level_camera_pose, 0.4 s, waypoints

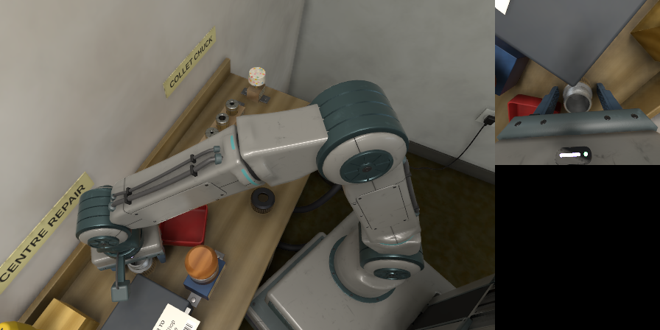R -189 673 190, -1 100 0, -96 -1 -28, 70. Camera 695, 3 85 53, 100 -3 0
R453668297499600500404499472070

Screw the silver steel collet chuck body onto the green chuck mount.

R453668297499600500404499472039
